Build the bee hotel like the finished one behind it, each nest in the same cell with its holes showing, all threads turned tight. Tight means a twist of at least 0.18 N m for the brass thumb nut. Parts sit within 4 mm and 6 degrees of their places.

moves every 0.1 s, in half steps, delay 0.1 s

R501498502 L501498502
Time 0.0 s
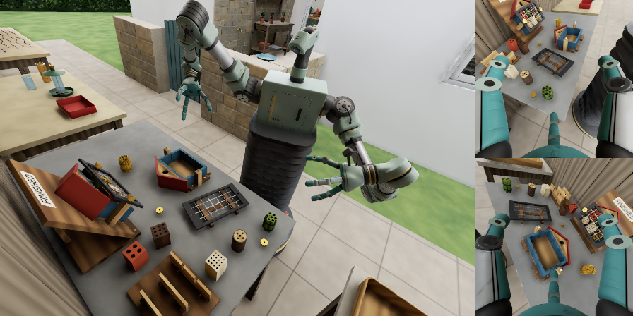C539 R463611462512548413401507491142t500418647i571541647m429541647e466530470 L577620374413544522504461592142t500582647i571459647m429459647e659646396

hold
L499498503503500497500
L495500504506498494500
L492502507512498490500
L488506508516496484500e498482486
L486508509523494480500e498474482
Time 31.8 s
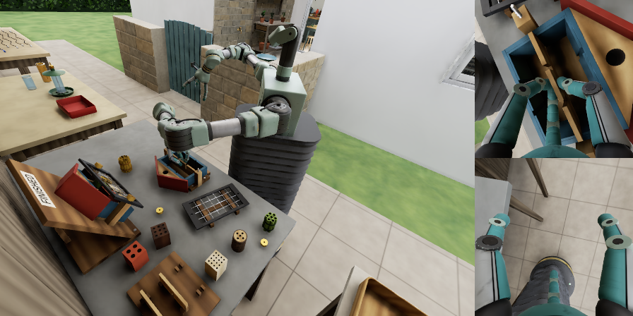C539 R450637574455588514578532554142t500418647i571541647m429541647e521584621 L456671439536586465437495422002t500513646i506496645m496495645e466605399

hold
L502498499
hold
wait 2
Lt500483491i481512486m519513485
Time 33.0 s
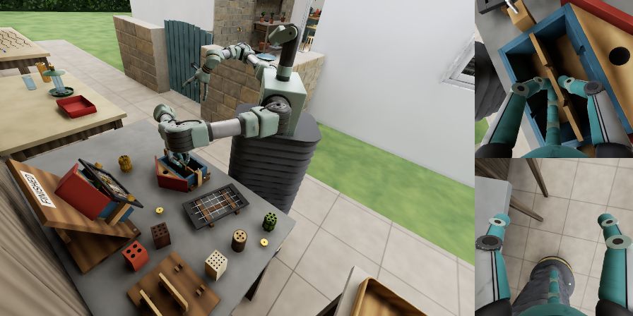C539 R450637574455588514578531554142t500418647i571541647m429541647e521584621 L456671439536587465437495422008t500517647i508494645m493494646e466605398

L517428428519504534500t500514500i516492501m482491501
L521446401528504550500t500509500m485493501
L523468394531506559500i508496501
L525486393531506564500
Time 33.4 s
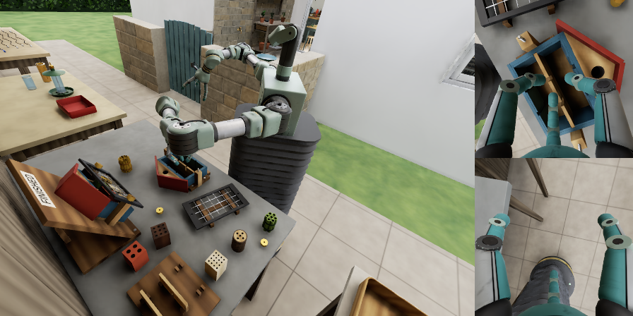C539 R450637575455588513578532554142t500418647i571541647m429541647e521584621 L457661431522593472437492423038t500530646i522487646m478486646e474599383

L525494393527506565500
L526496383520506563500
L527496368511504555500
L529496352499504542500i501500500
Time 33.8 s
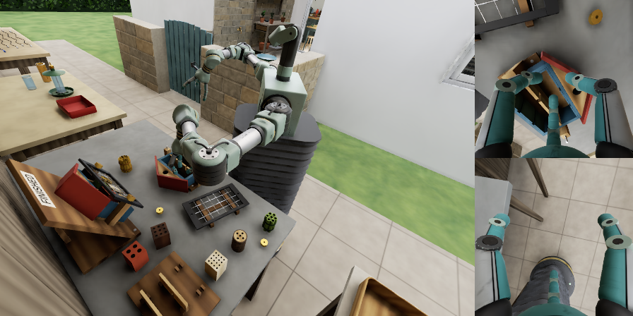C539 R450637574455588514578532554142t500418647i571541647m429541647e521584621 L460659414486598487439481423043t500530646i525485646m475485646e498601358

L530496344488500527500
L527496340476498510500
L526498343470496493500
L519498360474494471500
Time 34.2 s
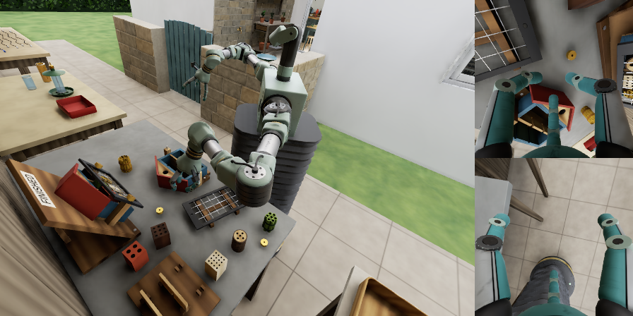C539 R450636574455588514578532554142t500418647i571541647m429541647e521584621 L464659389468593484443467425043t500530646i526485646m475485646e526599344

L516498378480492450500
L511496396488490435500
L510496405492490429500
L510496400496490428500
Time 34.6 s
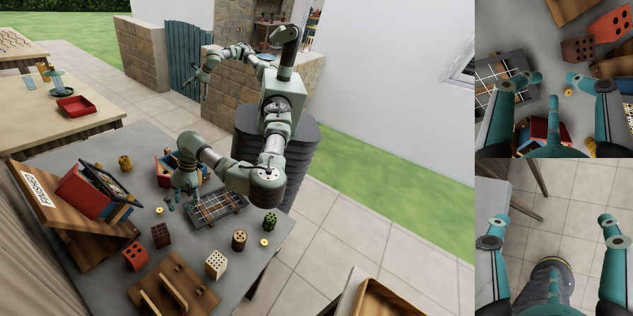C539 R450637574455588514578531554142t500418647i571541647m429541647e520584621 L467659367489595471438471427043t500530646i526485646m475485646e530598343

L513498389499490431500
L517496369503492449500
L523496354502496468500
L528496342
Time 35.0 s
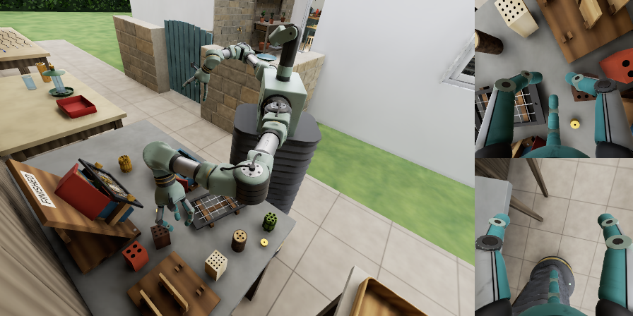C539 R450637574455588514578531554142t500418647i571541647m429541647e521584621 L470659349528592472436495423043t500530646i526485646m475485646e521599345

L528496338
L528496344
L525496354
L520498378
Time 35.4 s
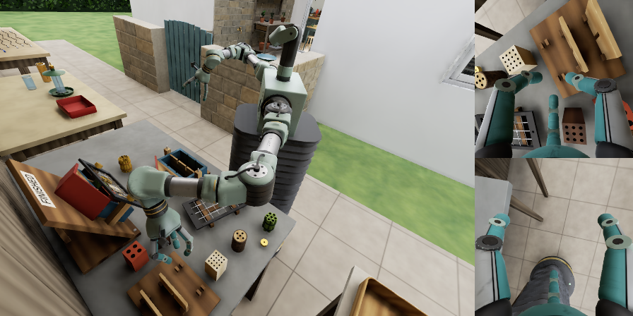C539 R450636574455588514578531554142t500418647i571541647m429541647e521584621 L475659323534590473437501422043t500530646i526485646m475485646e525598344

L516498405
L511496442
hold
hold
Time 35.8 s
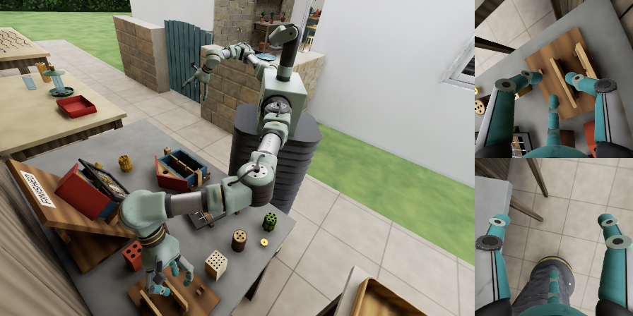C539 R450637574455588514578531554142t500418647i571541647m429541647e521584621 L478659306534590473437501423043t500530646i526485646m475485646e525599344

L502496499
hold
hold
L508516498t500496500i496502500m503503500
L515534493
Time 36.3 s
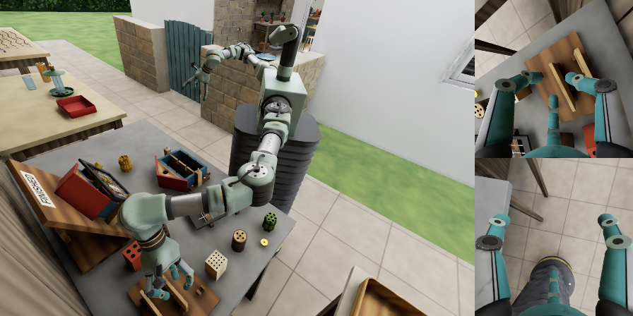C539 R450637574455588514578531554142t500418647i571541647m429541647e521584621 L478659304533590472436500423043t500530646i526485646m475485646e525599344

L521550487i496502500m504502500
L523556486t500496500i496502500m504502500
L523550486i496502500m504502500
L519542488t500497500i496502500m504502500
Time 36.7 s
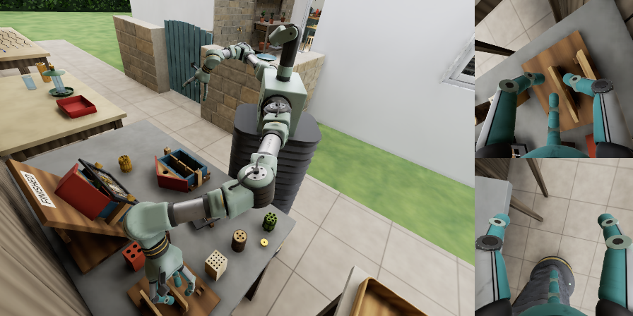C539 R450637574455588514578531554142t500418647i571541647m429541647e521584621 L480666303534590472436500423034t500525646i522488646m478487646e526600344

L512524492t500497500i496502500m504502500
Lt500497500i496502500m504502500
Lt500497500i496502500m504502500
Lt500497501i496502500m504502500
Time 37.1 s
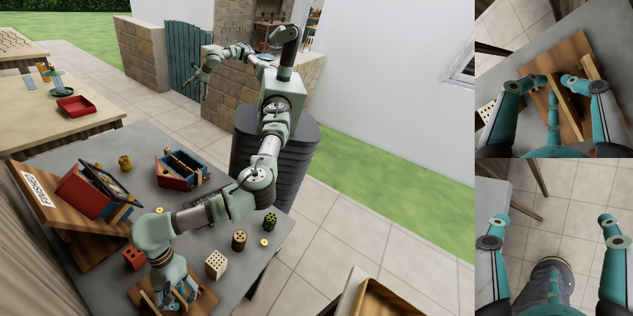C539 R450637574455588514578531554142t500418647i571541647m429541647e521584621 L482672301533590472436500423024t500521646i517490646m483490646e526602344

Lt500497501i496502500m504503500
Lt500496500i496503500m504503500
Lt500495500i496503500m504503500
Lt500495500i496503500m504502500
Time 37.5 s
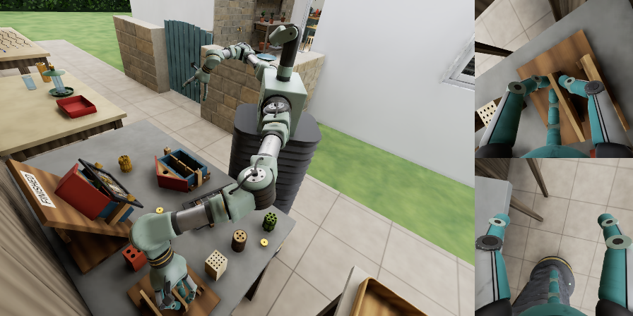C539 R450637574455588514578531554142t500418647i571541647m429541647e521584621 L482672301533590472436500423015t500517647i513493647m487493647e526602344

Lt500500499i495503500m505503500
Lt500501500i500500499m505503500
L503498501i501500499m505504499
Lt500495498i494504497m505504497
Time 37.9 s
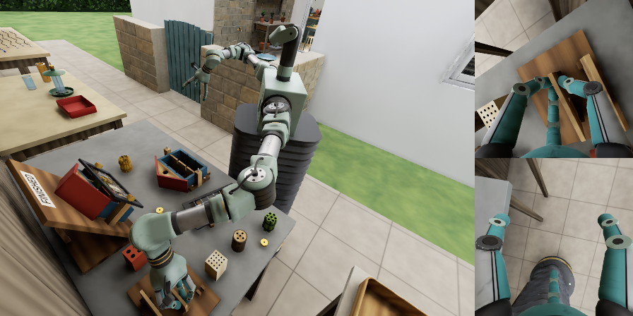C539 R450637574455588514578531554142t500418647i571541647m429541647e521584621 L482672301533590472436500423009t500517647i509494647m492494647e526602344

Lt500486493i483510490m515510489
Lt500478488i474515482m524515480
L503494503t500476486i474515478m526516477
L503492503i475515479
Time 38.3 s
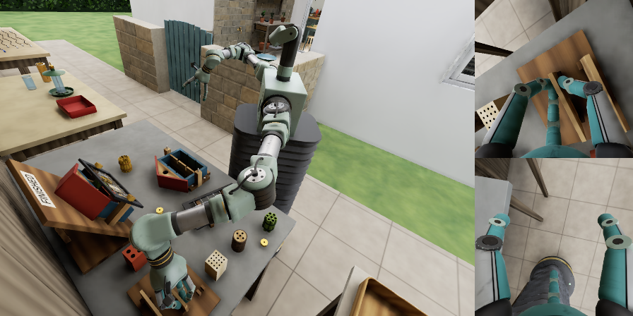C539 R450637574455588514578531554142t500418647i571541647m429541647e521584621 L482672301533590472436500423003t500515646i506496645m495496646e526602344

L503474503
L503448501t500478487
L501414510503510501500
L497380524506524505500
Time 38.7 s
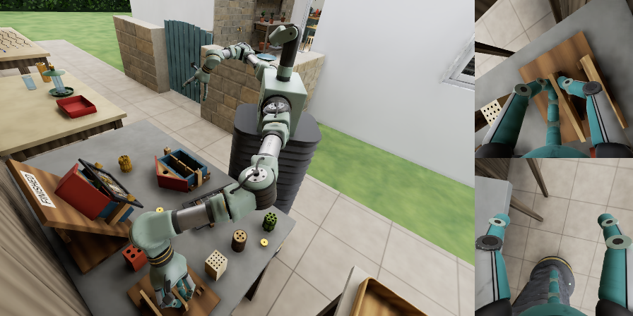C539 R450637574455588514578531554142t500418647i571541647m429541647e521584621 L483669301533590472436500423002t500514646i505496645m495496646e527601343

L490378556510536505500
L480398595510544505500
L470434631510548505500
L462466653510548505500
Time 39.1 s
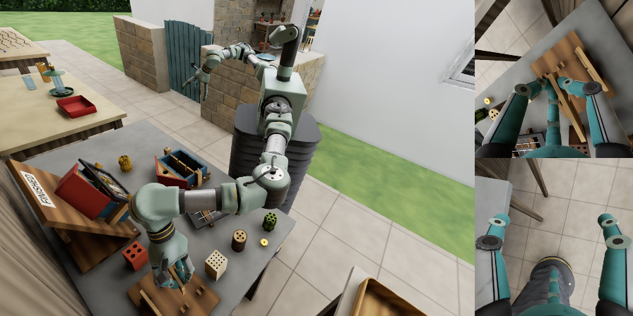C539 R450637574455588514578531554142t500418647i571541647m429541647e521584621 L481652308526592471425501434002t500514646i505496645m495496646e534597342

L460484659510548505500
L461496663509548503500
L461498663508550504500
L462498665506550505500
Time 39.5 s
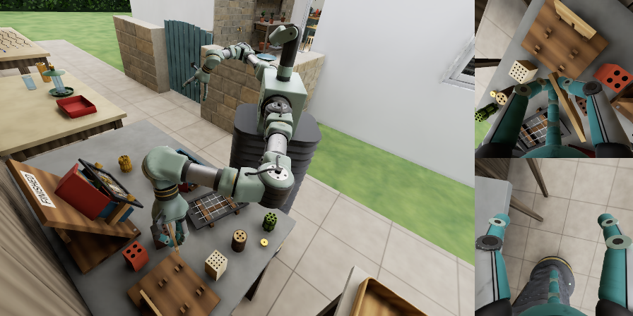C539 R450637574455588514578531554142t500418647i571541647m429541647e520584621 L473647333515594470409501458002t500514646i505496645m495496646e534596342

Re497500497 L461498663504550505500e436496518
L461498663504550505500e423494522
L461498661502548506500e413494530
L461498663499550504500e401498538
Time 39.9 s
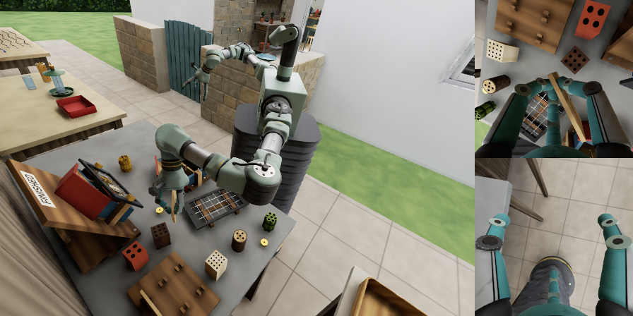C539 R450637574455588514578531554142t500418647i571541647m429541647e521584621 L466648359504595469401499485002t500514646i505496645m495496646e525596344

L461498663499550504500e392496549
L461498663497550505500e385492560
L461496661495548506500e380482572
L463498663493548504500e373478589
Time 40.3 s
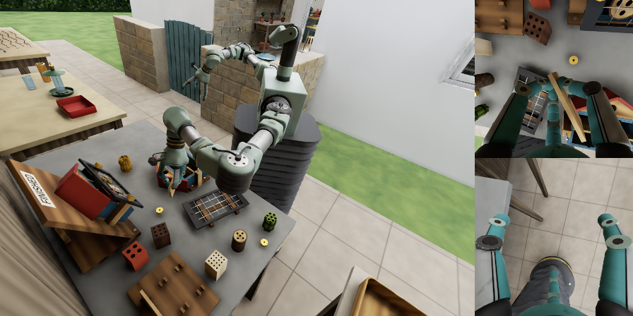C539 R450637574455588514578531554142t500418647i571541647m429541647e521584621 L457648389491594468401496517002t500514646i505496645m495496646e504594353

L463498661493548504500e376472600
L461498663491550505500e379468614
L462504657491548505500e389468621
L464510650489546504500e399478624
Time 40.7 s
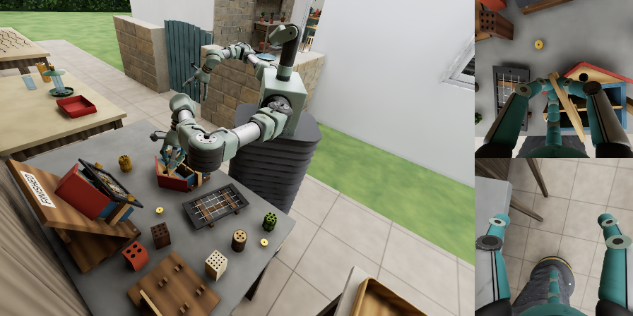C539 R450637574455588514578531554142t500418647i571541647m429541647e521584621 L451648412482593468408496540002t500514646i505496645m495496646e488591365

L472522622490538503500e421496609
L484538581492530502500e449508577
L492542542497520503500e473514542
L499532515e488504523
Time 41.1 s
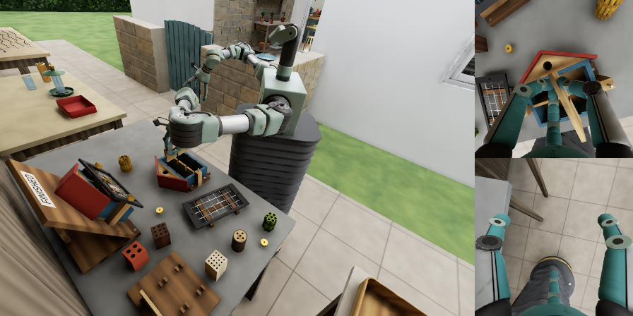C539 R450637575455588513578531554142t500418647i571541647m429541647e521584621 L445652434472590467421498561002t500514646i505496645m495496646e473589385

L501516504e496500508
L502506499500502500500e497500505
hold
hold
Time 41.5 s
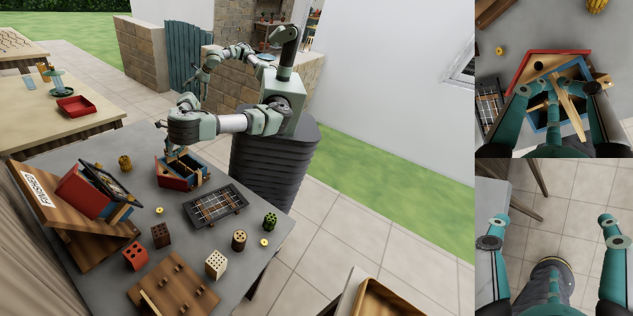C539 R450637574455588514578531554142t500418647i571541647m429541647e521584621 L444656435470590468423497564002t500514646i505496645m495496646e472589386

hold
hold
L503504495506500498500
L502510493509500495500
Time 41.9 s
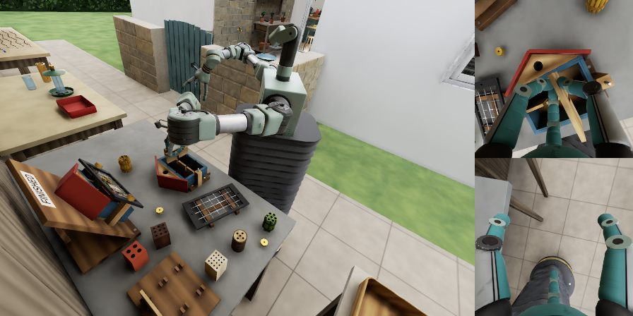C539 R450637574455588514578531554142t500418647i571541647m429541647e521584621 L444656435470590468423497564002t500514646i505496645m495496646e472589386

L502510493509500495500
hold
hold
hold
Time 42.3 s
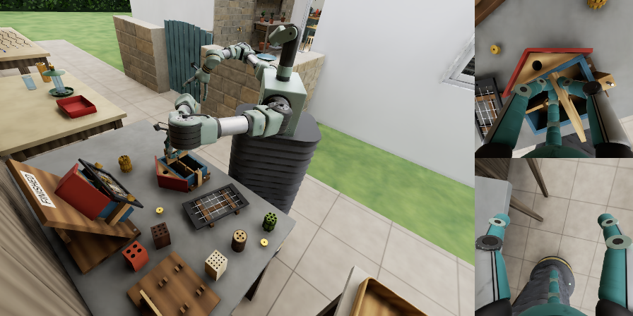C539 R450637574455588514578531554142t500418647i571541647m429541647e521584621 L444657435472592472423496564002t500514646i505496645m495496646e474591383

hold
hold
hold
L502498499
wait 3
L504500499
L504504499
L504506499
L501508497
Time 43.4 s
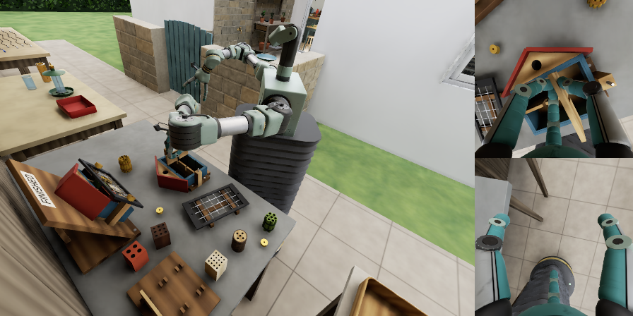C539 R450637574455588514578531554142t500418647i571541647m429541647e521584621 L445658435472592472423496564002t500514646i505496645m495496646e474591383

hold
L499504496
L501506497
L501508497501500502500
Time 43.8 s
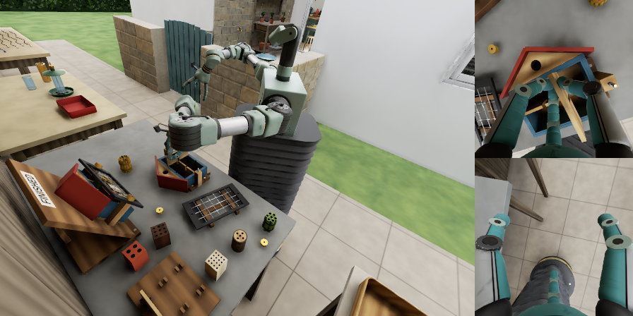C539 R450637574455588514578531554142t500418647i571541647m429541647e521584621 L444659435472592472423497564002t500514646i505496645m495496646e474592383

L504510501497500503500
L504506501495500506500
hold
L503500501499500503500
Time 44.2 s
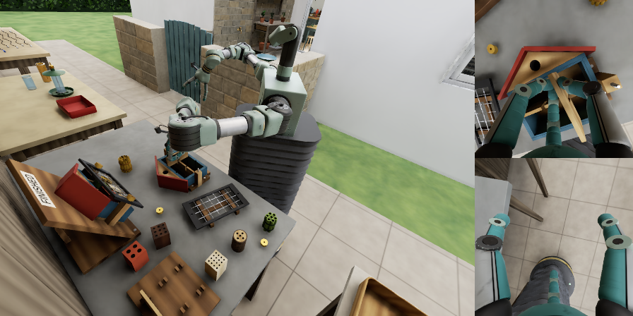C539 R450637574455588514578531554142t500418647i571541647m429541647e521584621 L445661435471591470423496564002t500514646i505496645m495496646e473593384

L502498499
hold
hold
L502508499
L503520501
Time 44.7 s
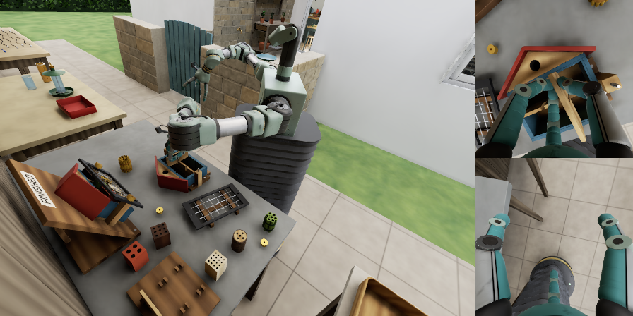C539 R450637574455588514578531554142t500418647i571541647m429541647e521584621 L445661435470591470423496564002t500514646i505496645m495496646e473593385

L503532501499500503500e494516508
L503536501e493508511
L502536499
L502530499
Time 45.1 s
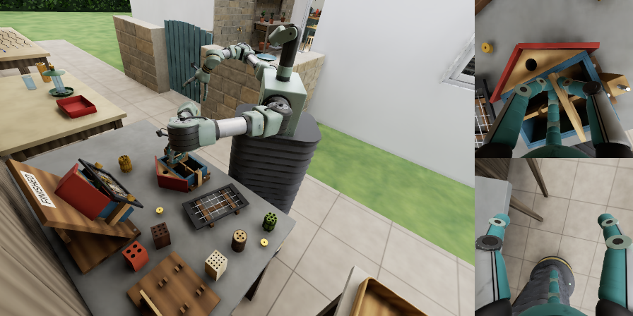C539 R450637574455588514578531554142t500418647i571541647m429541647e521584621 L445666435470590469423496564002t500514646i505496645m495496646e472595386

L502522499
hold
hold
hold
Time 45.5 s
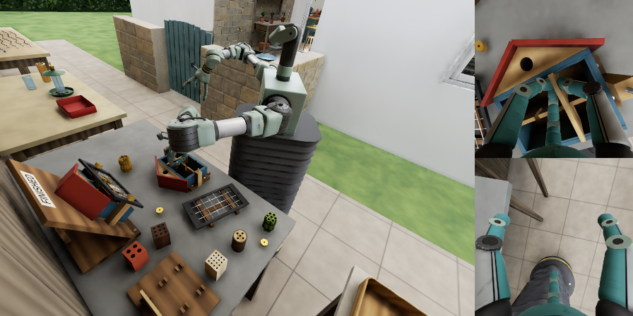C539 R450637574455588514578531554142t500418647i571541647m429541647e521584621 L445670435469590469423496564002t500514646i505496645m495496646e472596386

Lt500483491i481512485m520513484
L502498499t500494498i493504496m507505496
Lt500501500i501500500m499500500
Lt500502500i502499500m498499500
Lt500503499i502499499m497499499
L502498499t500504499i503499499m496499499
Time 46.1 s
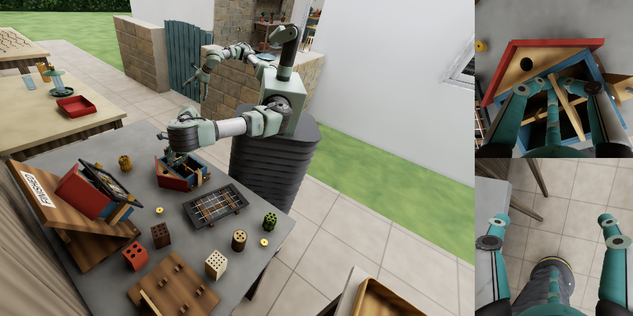C539 R450637574455588514578531554142t500418647i571541647m429541647e521584621 L445670435470590469423496564007t500516646i508494646m494494646e472596386

Lt500512500i512494500m482492500
L502498499500500500500t500514501i516492502m474488501
Lt500508501i516492502m471488501
Lt500503500i516492503m470488503
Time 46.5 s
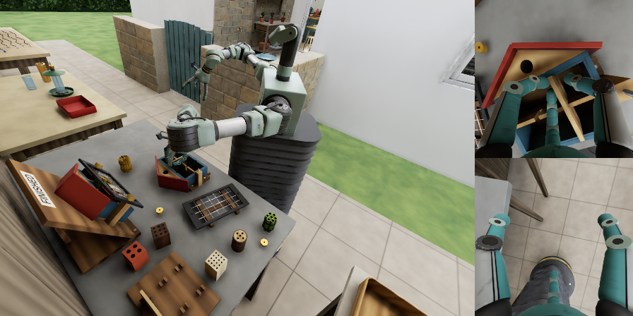C539 R450637574455588514578531554142t500418647i571541647m429541647e521584621 L444669435469590470423495564025t500529647i516490644m490490642e472596386

Li510495502m469489504
Li502499501m468488505
Li499501500m466488505
L516504503m465488504
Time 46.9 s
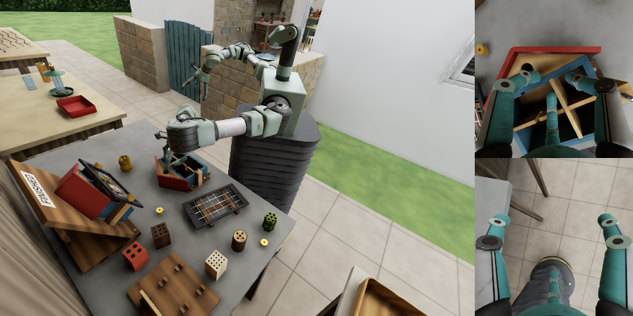C539 R450637574455588514578531554142t500418647i571541647m429541647e521584621 L443669434469590470423495564039t500530646i527484647m485487642e472596386

L518498503m463488504
L518474503500498500500m462488504
L518448496503494501500m462489504
L520434458517484507500m463491502
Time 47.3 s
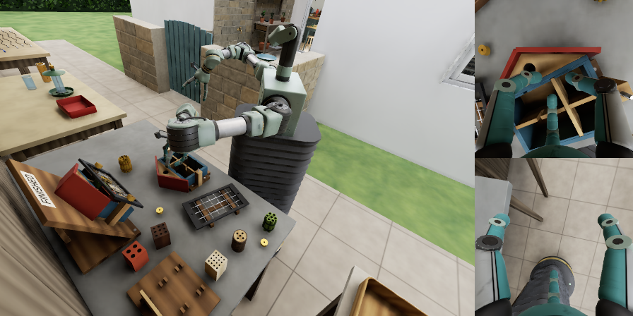C539 R450637574455588514578531554142t500418647i571541647m429541647e521584621 L444666434470591470423495564045t500530646i526485647m474482645e472595385

L517436409532472515500m475495500
L519454362543462524500m488498500
L520474336545458530500m518506501
L523490327537454530500m527508500
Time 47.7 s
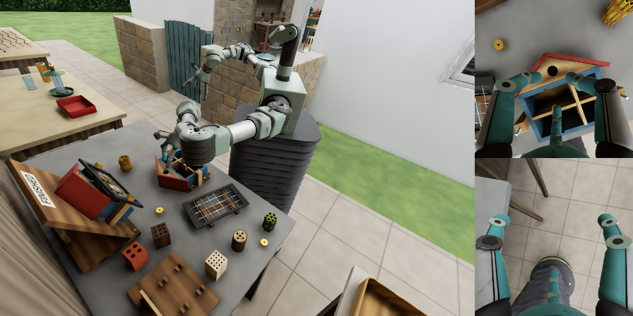C539 R450637575455588513578532554142t500418647i571541647m429541647e521584621 L446657421466592481416479550064t500530646i526485647m445476647e485592369

L521496328525450526500m525507499
L520496330514448519500m514504499
L518498333506446513500
L518498333504446507500
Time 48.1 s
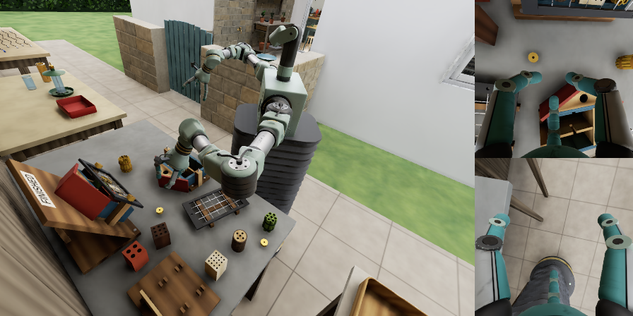C539 R450636574455588514578531554142t500418647i571541647m429541647e521584621 L449657393458589484410461521046t500530646i526485647m472484647e514597348

L520498332504446507500
L520498332504446507500
L520498332505446509500
L518498333505446509500
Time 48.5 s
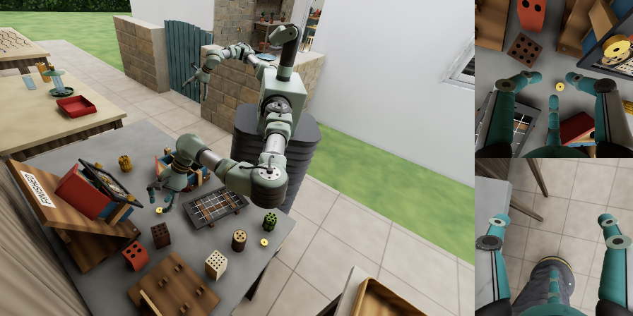C539 R450637574455588514578531554142t500418647i571541647m429541647e521584621 L453657365461588474410457492045t500530646i526485647m473485647e532598342

L519498335505448509500
L519496335511448503500
L518496337521450493500
L516496350533454483500
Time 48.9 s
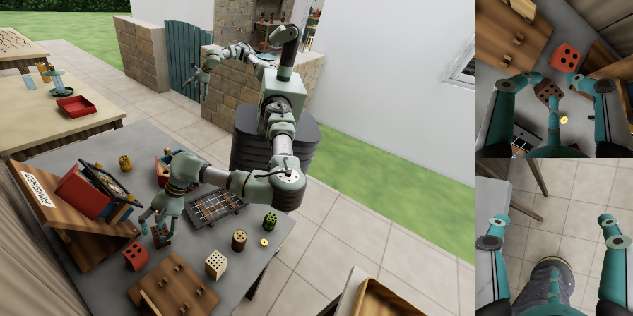C539 R450637574455588514578531554142t500418647i571541647m429541647e521584621 L456657338467588467418456464045t500530646i526485647m474485647e543597340

L511496369541460477500
L510496392540466475500
L508496412536470476500
L507496424531474478500
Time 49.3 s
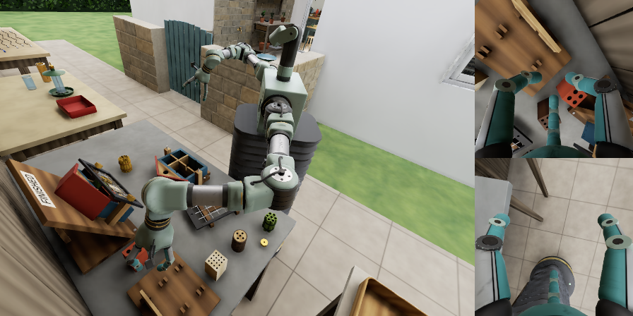C539 R450637574455588514578531554142t500418647i571541647m429541647e521584621 L458657316485597482425477439045t500530646i526485647m474485647e538597341

Re497500497 L507496431527476481500e402494527
L508494439520480485500
L507492443515482489500
L507492450510484493500
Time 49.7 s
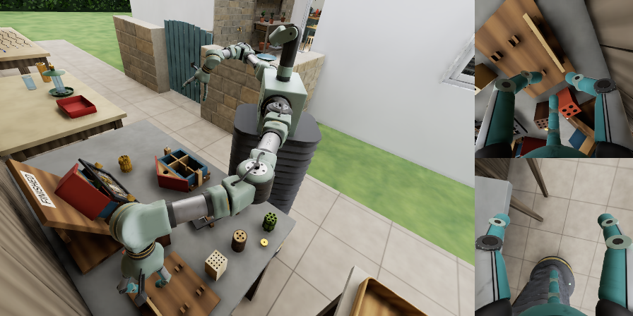C539 R450637574455588514578531554142t500418647i571541647m429541647e521584621 L459657306496600496432495427045t500530646i526485647m474485647e524597344

L506496467
L505496484501492497500
hold
hold
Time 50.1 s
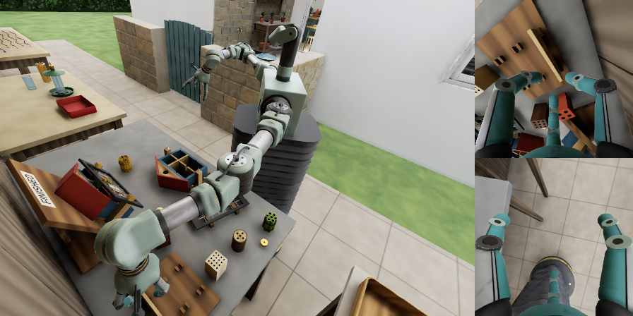C539 R450637574455588514578531554142t500418647i571541647m429541647e521584621 L460657300499600500437500423045t500530646i526485647m474485647e511596349

hold
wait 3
L501494504
hold
hold
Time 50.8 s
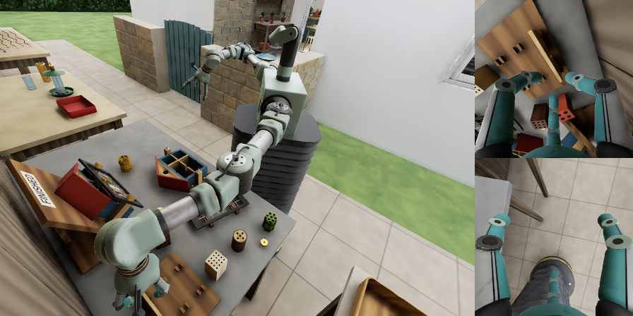C539 R450637574455588514578531554142t500418647i571541647m429541647e521584621 L460657300500600500437500422045t500530646i526485647m474485647e511596349

hold
L503496503
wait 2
L503516503t500496500i495503500m505503500
L503536503
L503556503t500496501i495503500m505503500
